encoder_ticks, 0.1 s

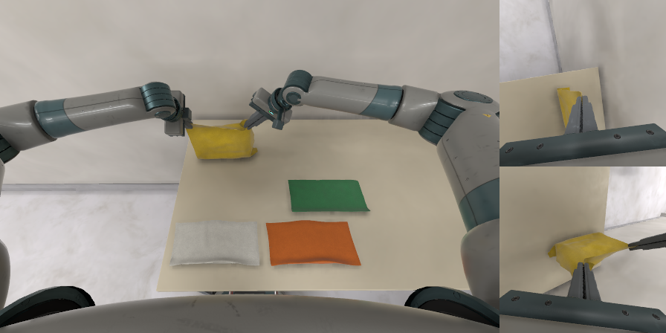R joints 76 30 -89 97 69 -50 86, 689 5 1022, 31 50 -80, 16 81 57, 2. L joints 74 45 -88 111 44 -73 -18, 694 227 1016, 54 0 -84, 84 0 54, 2. Torso joints 845. Base. Head 0 55. Camera 129 1 1559, 57 0 -82, 0 -100 0
2910,2387,1037,3156,2833,1482,3028,2,2889,2560,1047,3309,2554,1213,1845,2,845,0,0,2048,2048,2673

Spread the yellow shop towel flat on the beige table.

2875,2404,1016,3207,2768,1500,3072,0,2833,2581,1030,3371,2452,1214,1910,0,845,0,0,2048,2048,2673
